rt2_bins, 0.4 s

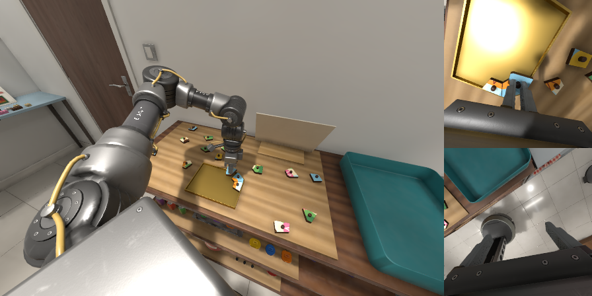R 421 -426 321, 0 0 -100, 0 -100 0, 110. L 486 322 68, 0 0 -100, 85 53 0, 11. Base. Head 41 39. Camera 115 56 567, 59 50 -64, 65 -76 0

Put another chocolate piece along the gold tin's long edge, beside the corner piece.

0 128 128 128 128 128 128 0 128 128 117 128 128 130 236 128 128 128 128 128
